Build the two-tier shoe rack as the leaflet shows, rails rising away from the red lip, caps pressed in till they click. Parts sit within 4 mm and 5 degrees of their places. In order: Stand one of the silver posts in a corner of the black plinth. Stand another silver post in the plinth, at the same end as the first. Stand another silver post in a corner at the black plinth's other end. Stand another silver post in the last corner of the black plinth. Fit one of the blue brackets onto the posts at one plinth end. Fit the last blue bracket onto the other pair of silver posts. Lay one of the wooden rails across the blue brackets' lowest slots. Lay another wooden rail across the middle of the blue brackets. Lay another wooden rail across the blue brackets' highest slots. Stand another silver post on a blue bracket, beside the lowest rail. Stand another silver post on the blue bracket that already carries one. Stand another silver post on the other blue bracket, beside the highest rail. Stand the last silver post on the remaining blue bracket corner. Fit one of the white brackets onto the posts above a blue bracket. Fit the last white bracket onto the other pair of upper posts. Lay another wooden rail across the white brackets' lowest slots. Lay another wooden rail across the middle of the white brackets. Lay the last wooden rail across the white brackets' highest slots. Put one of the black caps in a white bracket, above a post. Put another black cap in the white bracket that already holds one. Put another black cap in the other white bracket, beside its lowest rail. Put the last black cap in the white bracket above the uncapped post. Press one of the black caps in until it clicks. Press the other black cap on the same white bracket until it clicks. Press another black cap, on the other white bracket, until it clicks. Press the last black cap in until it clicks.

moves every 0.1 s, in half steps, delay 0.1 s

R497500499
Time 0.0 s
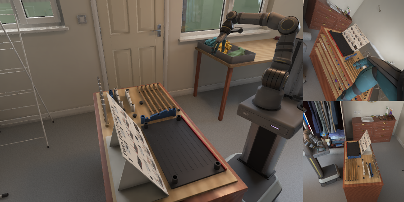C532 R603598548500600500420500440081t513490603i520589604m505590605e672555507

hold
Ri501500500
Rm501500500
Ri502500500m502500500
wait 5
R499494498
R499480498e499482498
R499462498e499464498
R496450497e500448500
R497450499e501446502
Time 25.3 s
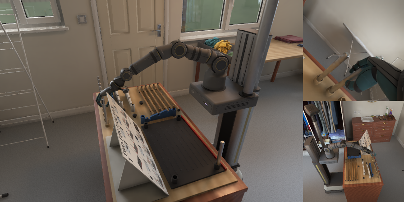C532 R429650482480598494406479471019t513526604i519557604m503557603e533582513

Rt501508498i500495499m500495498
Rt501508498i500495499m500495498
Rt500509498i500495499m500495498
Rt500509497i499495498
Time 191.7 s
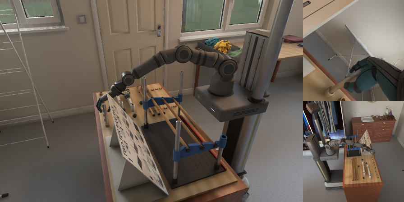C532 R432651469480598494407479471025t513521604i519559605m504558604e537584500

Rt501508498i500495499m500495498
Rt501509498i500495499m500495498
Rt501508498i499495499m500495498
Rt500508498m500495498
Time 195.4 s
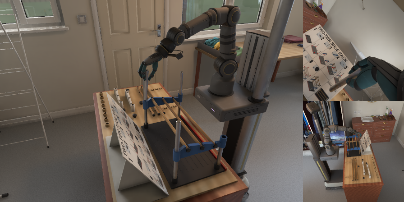C532 R494593443480598492411479460009t514530603i519553603m503551602e592539500

R626468425499492498500
R625472423
R626476420500494500500
R624478417500494500500
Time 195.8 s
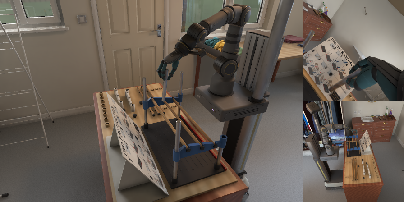C532 R515588431481598491412479457009t514530603i519553603m503551602e604538501

R621482416500494500500
R619486412499492498500
R618490408e509504487
R617496407499494498500
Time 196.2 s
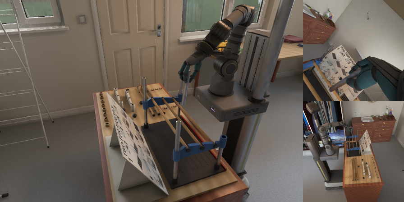C532 R534585418481598490414478454009t514530603i519553603m503551602e610539501

R613506404502494499500
R606518408502492499500
R597522412e354502467
R580528423496494500500
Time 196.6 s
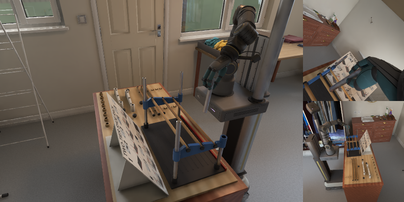C532 R552586403481598491415479451009t514530603i519553603m503551602e605539497

R562538436
R540544454496496500500
R522540473
R509526491
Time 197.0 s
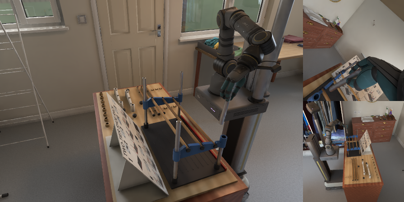C532 R564591392482598489417479449009t514530603i519553603m503551602e586541491

R502514499500498500500
hold
hold
hold
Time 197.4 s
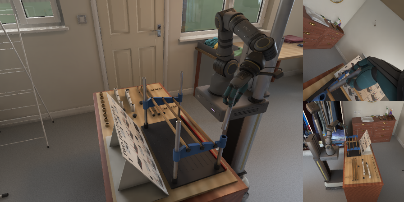C532 R565595390482598489417479448009t514530603i519553603m503551602e584542489

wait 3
R496498502
hold
hold
R500520504503500492500
R504542507505500487500
R502556508504500485500
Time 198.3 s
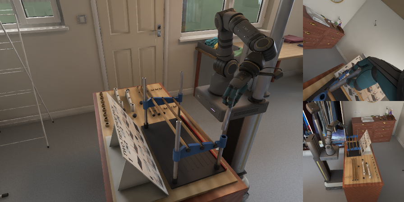C532 R565596390484598489417480448009t514530603i519553603m503551602e584542489

R501554506504500489500
R500542504
R499530503501500497500
hold
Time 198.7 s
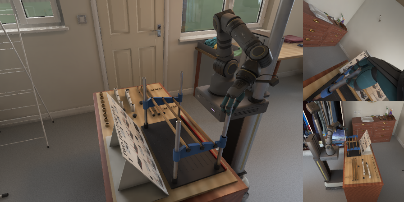C532 R566604391489599491416486447009t514530603i519553603m503551602e581543488

hold
hold
hold
R499516503
R499530503
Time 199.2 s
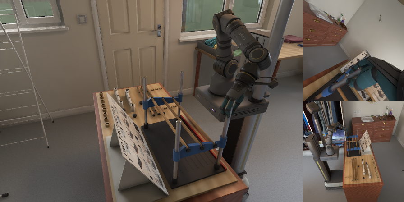C532 R566606391490599491416486448009t514530603i519553603m503551602e581543487

R499530503
R498518501
hold
hold
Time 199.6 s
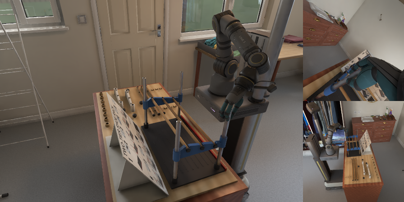C532 R566610391489599491416486448009t514530603i519553603m503551602e580544486

hold
Rt500507498i500497499m500497499
R498496501t500502500i500499500m500499500
R498492501t500499500i500501500m500501500
R499484503t500499500i500502500
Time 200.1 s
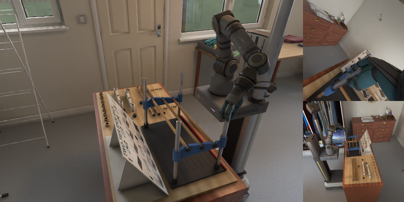C532 R566610391489599491416486448010t513530604i519553604m503551602e580544486

R499468503t500499500i500502500m500502500
R496448504t500498500i500503500m500503500e508494516
R487424515500502500500t500493500i500506501m500507501
R477410529t500487500i500510501m501511502
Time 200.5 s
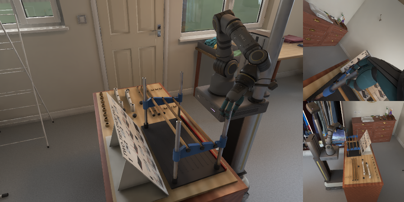C532 R566606391490599491416486447014t513528604i519556604m503553602e581543487

R461428553501502497500t499488500i501509501m501509502
R450462570504502498500t499491501i501505501m502506502e639474552
R436494583504504498500t500495500e667486536
R426512594502506499500
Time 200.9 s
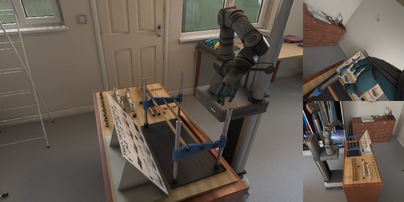C532 R561595397491599492415488448037t513515604i520566605m504564604e591539495

R415516604499508498500t500499500
R411520613498508496500m500501500
R408526617
R409532619501506497500
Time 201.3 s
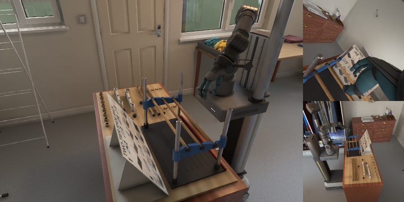C532 R549597413491599493414489451040t513513604i520566605m505565605e612539499

R409536619501506497500
R409538619504508498500
R411540618504508498500
R410542616504508498500
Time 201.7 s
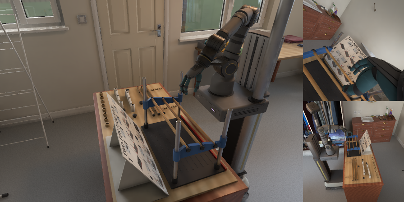C532 R535602431492599493412490454040t513513605i520566605m505566605e614540503

R410542616503506496500
R410544616503506496500
R410546616503506496500
R412546615504506498500
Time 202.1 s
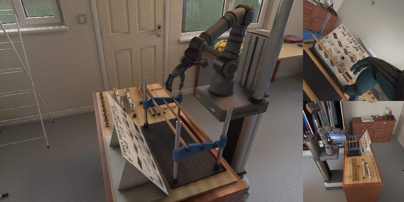C532 R522609449494600495410492457040t513513605i520566605m505566605e609539505

R412548615502506499500
R412548615502506499500
R412550615502508499500
R412550615504508498500
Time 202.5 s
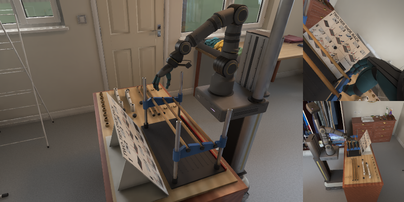C532 R508616467495600495409494460040t513513605i520566605m505566605e600538505

R412552615
R412552615504506498500
R414554614504506498500
R413554612504506498500
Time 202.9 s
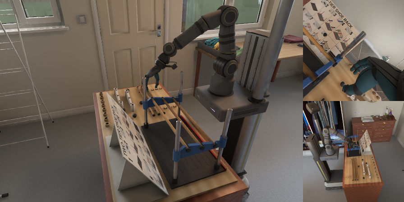C532 R495625485497600497407496463040t513513605i520566605m505566605e587539502

R414556611502506499500
R414558610502506499500e398546524
R415560609502506499500
R417562608502506499500
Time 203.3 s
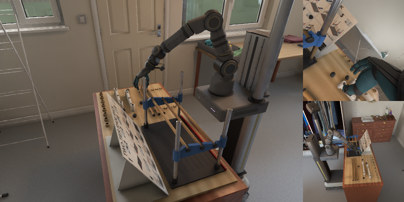C532 R481633502498600498406498466040t513513605i520566605m505566605e570545503

R419566607502506499500
R420570604502506499500
R425572597502506499500
R437568580502506499500
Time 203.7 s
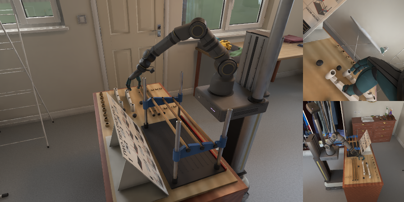C532 R468644519499600499405499469040t513513605i520566605m505566605e555555509

R453560559
R471546537
R485534519
hold
